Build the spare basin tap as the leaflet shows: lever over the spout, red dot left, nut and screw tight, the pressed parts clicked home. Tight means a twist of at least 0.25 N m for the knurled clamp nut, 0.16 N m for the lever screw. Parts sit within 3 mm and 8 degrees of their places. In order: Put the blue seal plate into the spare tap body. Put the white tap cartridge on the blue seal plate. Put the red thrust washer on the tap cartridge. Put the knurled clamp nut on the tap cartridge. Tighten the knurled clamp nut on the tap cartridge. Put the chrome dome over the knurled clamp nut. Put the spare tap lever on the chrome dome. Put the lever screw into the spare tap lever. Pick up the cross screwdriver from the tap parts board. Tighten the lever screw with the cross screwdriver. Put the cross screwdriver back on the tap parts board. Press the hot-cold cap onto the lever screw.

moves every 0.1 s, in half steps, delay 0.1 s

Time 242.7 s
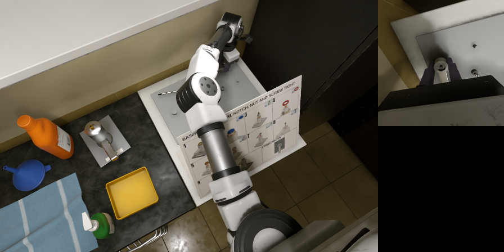C568 R531714404500600500547500412031e502632321

R451420466500472500500e449432462
R424438448500466500500e426436448
R406460438500464500500e410456436
R398472432498460499500e402480430
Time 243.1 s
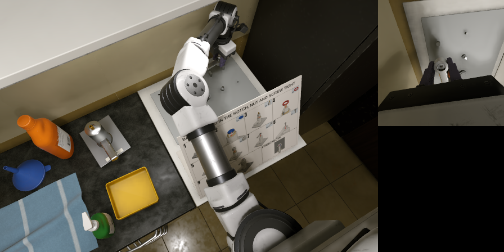C568 R518700395500600501564501423031e487620311

R397474431497458500500e405498427
R398474432499458502500e414496421
R400474431499458502500e421502419
R400472431498456499500
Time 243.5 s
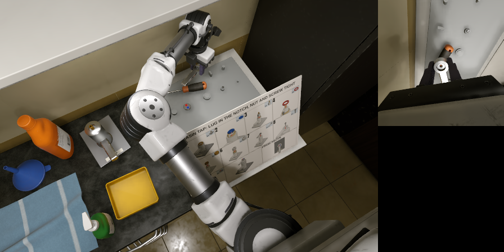C568 R497694380500600501584501446031e468619294

R397474431498454499500e436504415
R398474432500454500500
R400476431497454500500e453502415
R400474431497454500500e459506417
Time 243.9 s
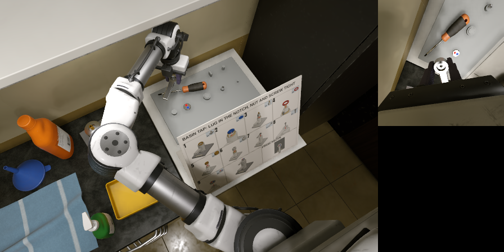C568 R475689365500600501597500477031e455619275

R400474431497456500500e468498419
R400474431500456500500e477488421
R398474432500456500500e476506425
R400476431499458502500
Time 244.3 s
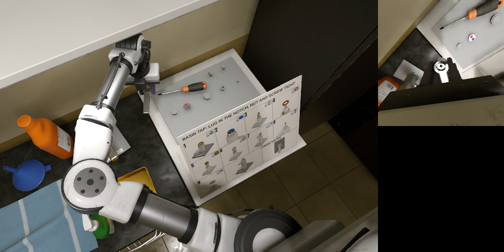C568 R454683349500600501599500511031e449619257

R400478431497460500500
R400482431498460499500e494494441
R401486432500462500500e496494445
R403492433500466500500e497498450
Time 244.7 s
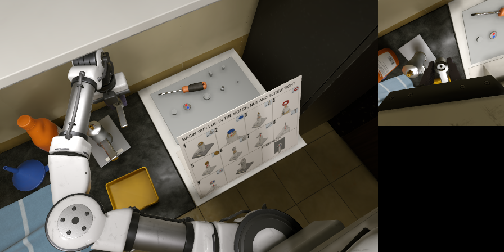C568 R432679334500600500591500541031e447619244

R411500439500470500500e497502460
R436512455499478502500
R462520474499486502500
R486516489
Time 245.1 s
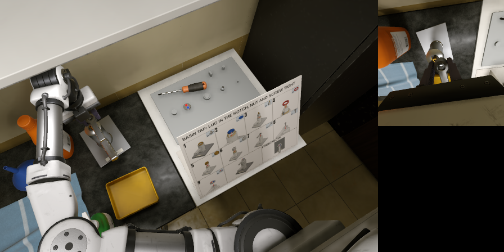C568 R416680323500600501582500558031e446620238

R497506498
hold
hold
R500502500
R500506500498500499500
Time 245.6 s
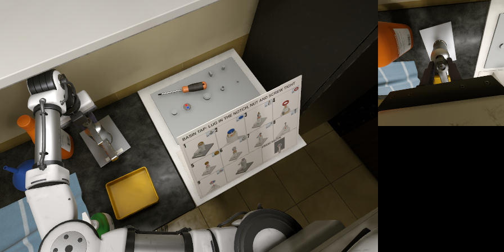C568 R415682322499600500581500559031e446621237

R498508499
R498510499
R500510497
R500510497
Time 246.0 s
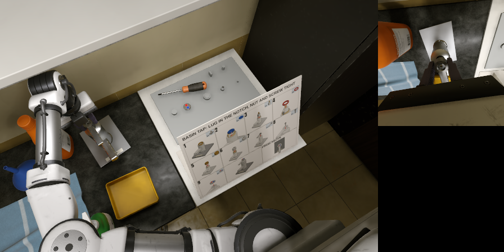C568 R414684322500600500581500559031e446622237

R500510500
R500510500
R500510500
R500510500
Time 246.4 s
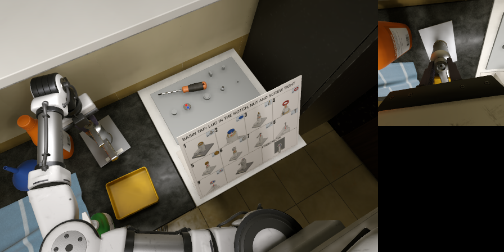C568 R414686321500600500581500559031e446623237

R500510500
R500510500
R500512500
R500516500e501500498
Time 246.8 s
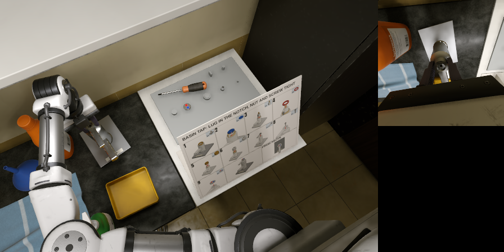C568 R414687321500600500581500559031e445624237

R500518500
hold
hold
R501506498
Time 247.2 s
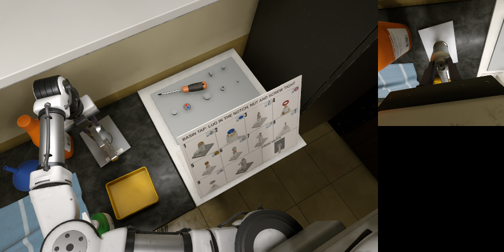C568 R414687321499600500581501559031e446623238

R501496498
R503494500
hold
hold
